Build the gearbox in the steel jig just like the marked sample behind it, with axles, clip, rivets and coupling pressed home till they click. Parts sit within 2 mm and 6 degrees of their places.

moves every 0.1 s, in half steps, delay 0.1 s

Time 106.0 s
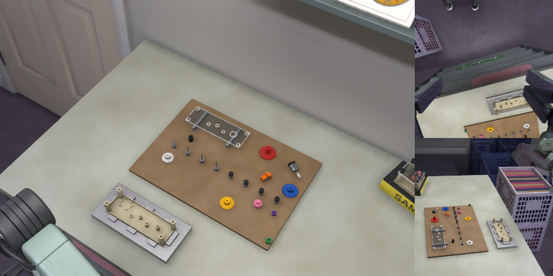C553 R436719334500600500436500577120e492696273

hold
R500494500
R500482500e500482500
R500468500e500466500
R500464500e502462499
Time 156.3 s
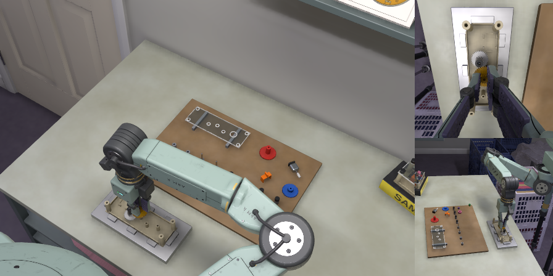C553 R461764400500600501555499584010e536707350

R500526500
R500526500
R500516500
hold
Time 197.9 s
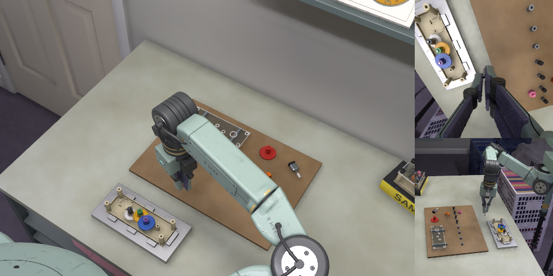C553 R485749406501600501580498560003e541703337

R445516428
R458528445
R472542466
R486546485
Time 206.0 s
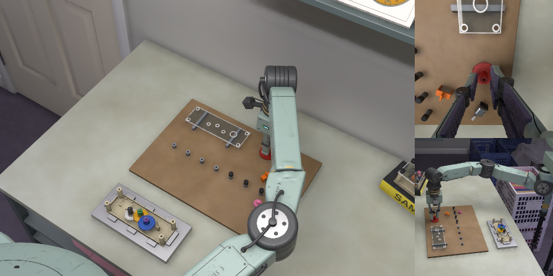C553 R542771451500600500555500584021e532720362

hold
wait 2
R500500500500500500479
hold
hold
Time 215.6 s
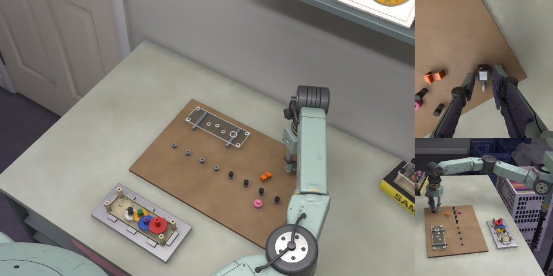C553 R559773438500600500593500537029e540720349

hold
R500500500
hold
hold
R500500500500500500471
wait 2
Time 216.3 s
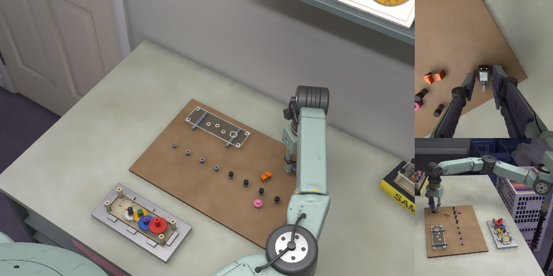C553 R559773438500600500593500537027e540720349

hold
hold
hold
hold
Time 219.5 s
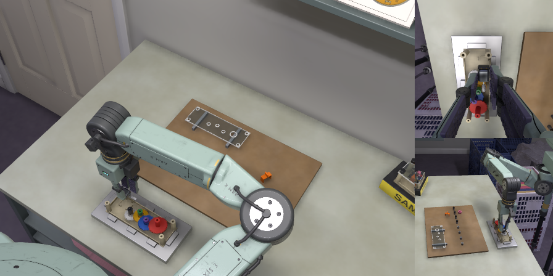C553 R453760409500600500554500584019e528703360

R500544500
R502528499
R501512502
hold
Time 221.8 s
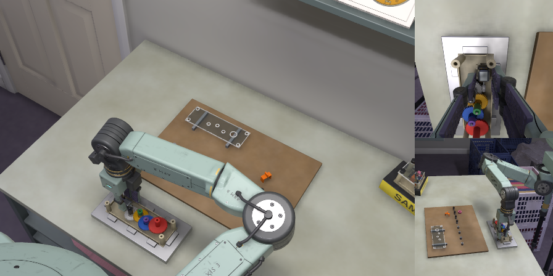C553 R453771409500600501554500584025e530710362

R518440503500502500500
R536436509500506500500
R564456515500508500500
R591482520500510500500
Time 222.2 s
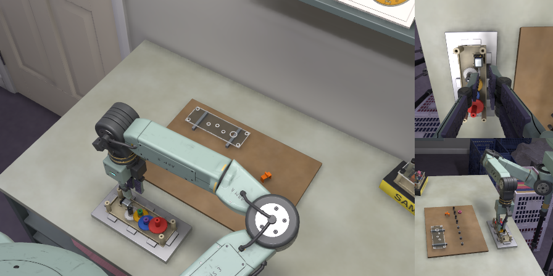C553 R458758411500600501557499582015e531705358

R602500524498510501500
R606506524498512501500
R604508523499514498500
R604508523501514498500
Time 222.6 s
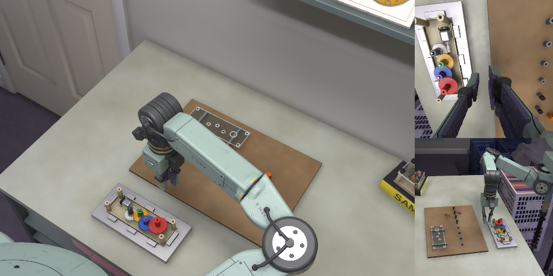C553 R480758415499600500563501577015e538707348

R604508525499514498500
R604508523500514500500
R602508524500514500500
R604508523501516498500
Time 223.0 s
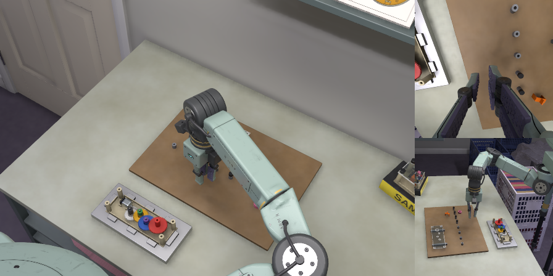C553 R502760420499600500571501570015e542710341

R602506524501514498500
R600506524499514498500
R596510523499514498500
R582512519501514498500
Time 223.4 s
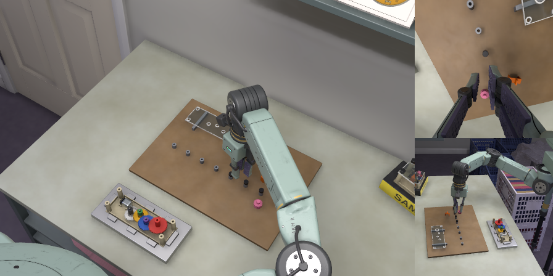C553 R524761425499600500578501562015e543712338

R571514516501512498500
R556516514499512498500
R536520511500510500500
R525524508502510499500
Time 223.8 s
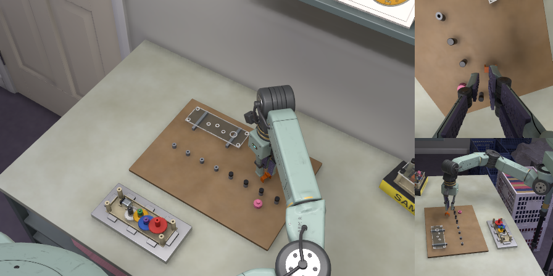C553 R539765429499600499584501554015e544715339

R511516503
hold
hold
hold
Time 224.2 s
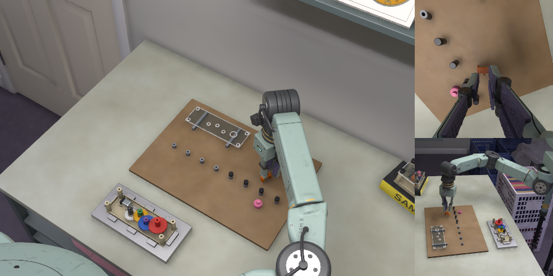C553 R540767429500600500586500552015e544716339

R500508500499498498500
R501516502500496500500
R501520502500496500500
R502518499500496500500
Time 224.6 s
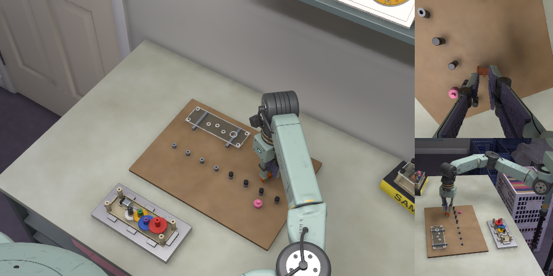C553 R540769429500600500585500553015e544716339

R500512500
R500504500
hold
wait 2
R500500500500500500485
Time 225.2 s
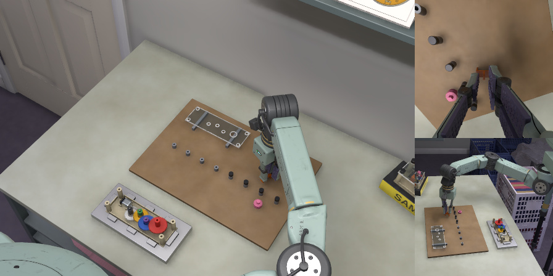C553 R540771429500600500584500555015e544718339

hold
hold
hold
hold
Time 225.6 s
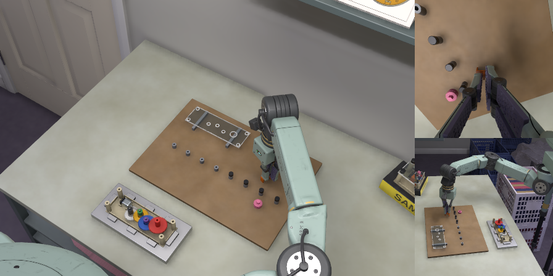C553 R540771429500600500584500555003e544718339

hold
hold
hold
R500488500
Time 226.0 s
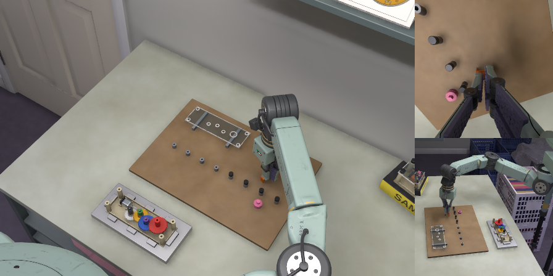C553 R540771429500600500584500555002e544718339

R500466500
R496440499500498500500
R489422497498494501500
R467418493498492501500
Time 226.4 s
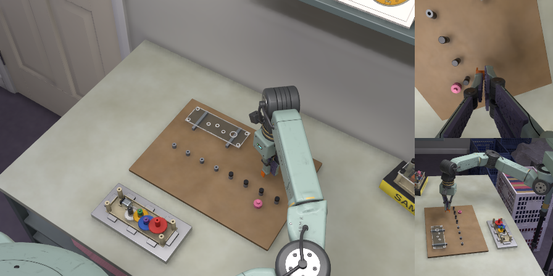C553 R540763429500600500583500556002e544714339

R438430486500490500500
R414452480500488500500
R400474476500488500500
R394492476498488501500
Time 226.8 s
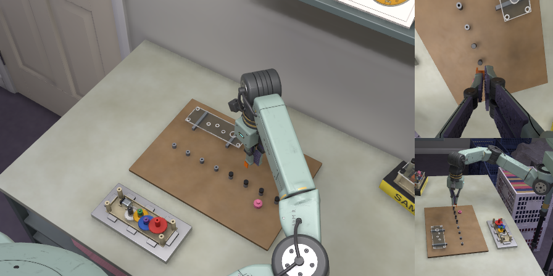C553 R526749426501600500579499562002e542707339

R392500476498486501500e496500509
R390502477499486502500e494500514
R394502476499486502500e491496519
R389500475499484502500
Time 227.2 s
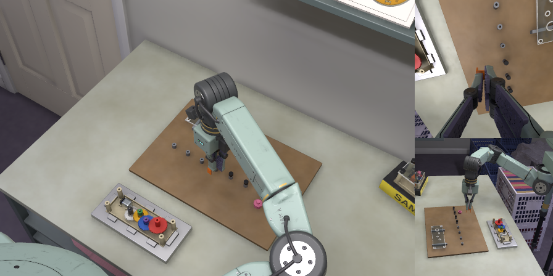C553 R503749421501600500572499569002e541705340

R389500475501484502500
R392502476501486502500
R394500476499488502500
R392502476498486501500
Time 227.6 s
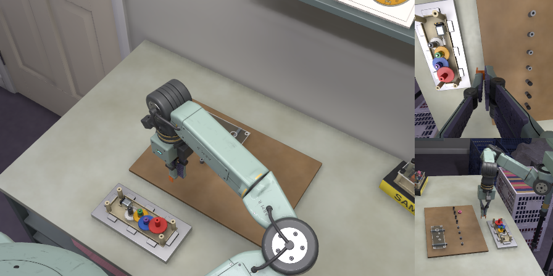C553 R480749415500600500564500577002e537703345

R394504478500488500500
R400514478501488502500
R416526480501490502500
R442542487499492502500
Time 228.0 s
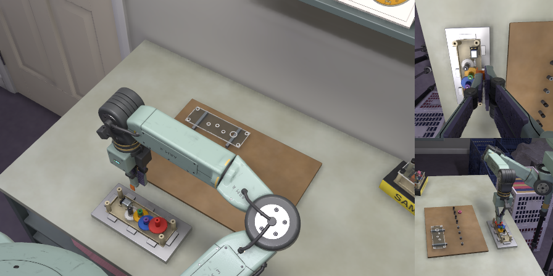C553 R458751411501600500557499582002e530700355

R472554495
R494554500
R500544500
R500530500502500499500
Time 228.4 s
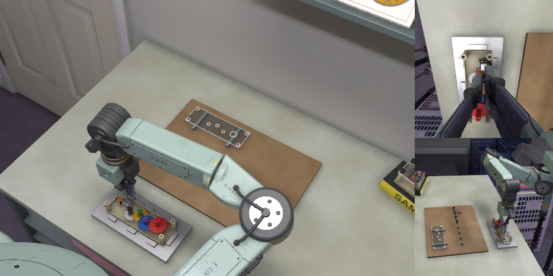C553 R453762409500600499555501584002e528703360

hold
hold
hold
hold
hold
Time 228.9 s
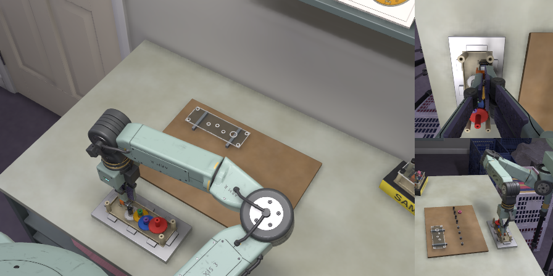C553 R452764409500600500555500584002e529704361

R502502499499500502500
R502504501
R501510502499500502500
R500514500
hold
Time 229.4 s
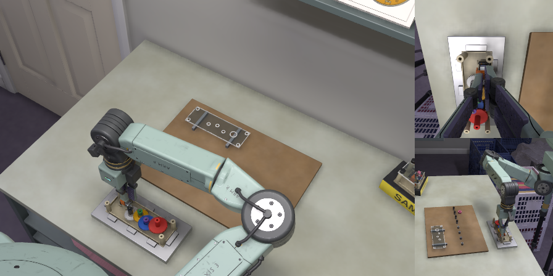C553 R453765410499600499555501584002e529706360

R500504500
hold
hold
R500508500
R500516500
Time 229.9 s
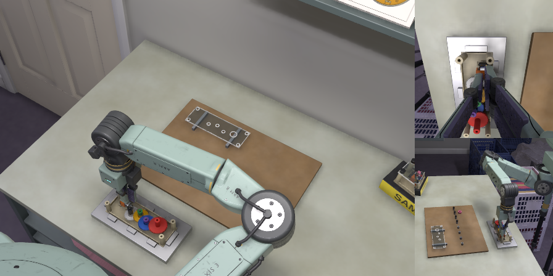C553 R453767409499600499555501584002e529706361

hold
R500504500
hold
hold
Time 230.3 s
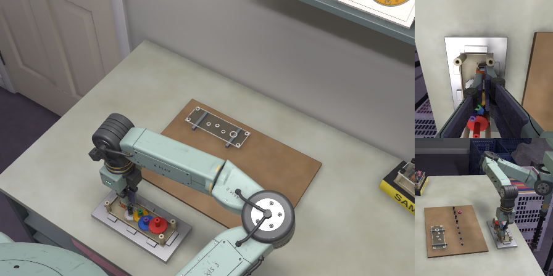C553 R453769409499600499555501584002e529707361

R500506500
R500512500
R500518500
R500522500
R500522500
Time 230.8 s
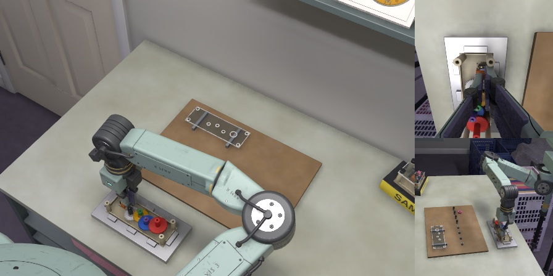C553 R453769409499600500555501584002e530707361

R502520499
R502512499
R502504499498500499500
R500500500
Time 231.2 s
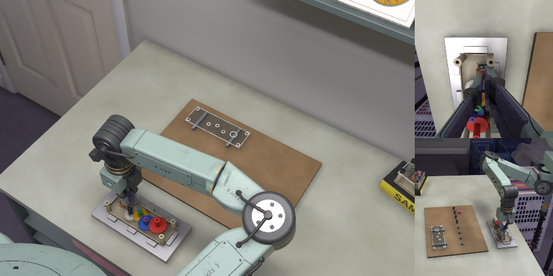C553 R453769409498600500555501584002e530708361

R500496500
hold
R500496500
hold
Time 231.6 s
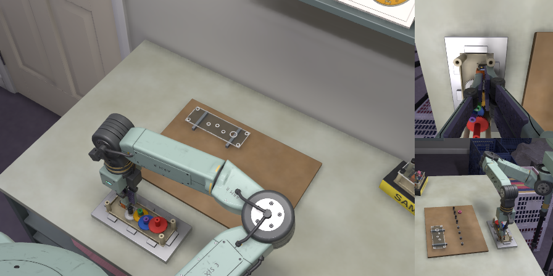C553 R453769409499600499555501584002e529707361

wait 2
R500502500
R500504500500500500510
R500502500500500500507
hold
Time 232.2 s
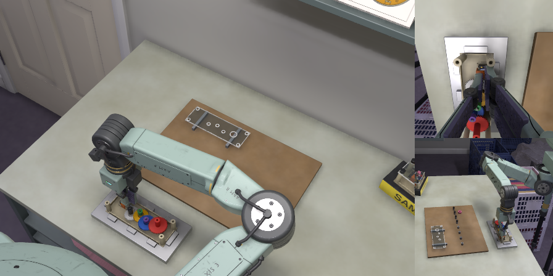C553 R453769409499600499555501584005e529707361

hold
R500496500500500500540
R500478500500500500540
R505456503500500500540
